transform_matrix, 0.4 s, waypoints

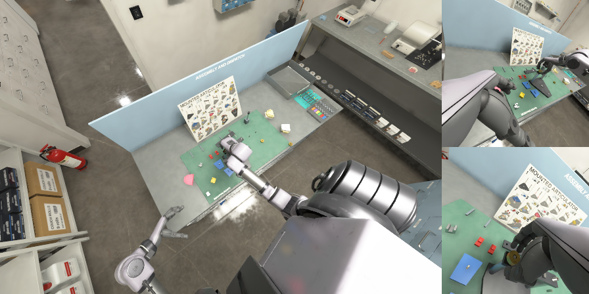R 406 -316 145, 3 -1 -100, 96 -29 3, 36, tips 14 21 124, 23 72 125, 5 72 125, -11 40 66, -27 37 59. L 298 94 244, -50 -67 -55, -86 47 21, 96, tips 15 12 123, 26 -105 124, 5 -106 125, -16 -106 122, -40 -102 103. Base. Head -48 66. Camera 200 -44 962, 27 -30 -91, -74 -67 0
right matrix: 0.287 0.958 0.031 0.406 0.958 -0.286 -0.014 -0.316 -0.005 0.034 -0.999 0.145; gripper: 0.036; thumb: 0.014 0.021 0.124; index: 0.023 0.072 0.125; middle: 0.005 0.072 0.125; ring: -0.011 0.040 0.066; little: -0.027 0.037 0.059
left matrix: -0.118 -0.857 -0.502 0.298 -0.577 0.471 -0.667 0.094 0.808 0.211 -0.550 0.244; gripper: 0.096; thumb: 0.015 0.012 0.123; index: 0.026 -0.105 0.124; middle: 0.005 -0.106 0.125; ring: -0.016 -0.106 0.122; little: -0.040 -0.102 0.103
base: 0.000 0.000 0.000
head: -0.837 1.152

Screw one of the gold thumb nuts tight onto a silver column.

right matrix: -0.500 0.865 0.031 0.405 0.866 0.500 0.017 -0.317 -0.001 0.035 -0.999 0.147; thumb: 0.015 0.020 0.124; index: 0.023 0.073 0.125
left matrix: -0.118 -0.857 -0.502 0.298 -0.577 0.471 -0.667 0.093 0.808 0.211 -0.550 0.244
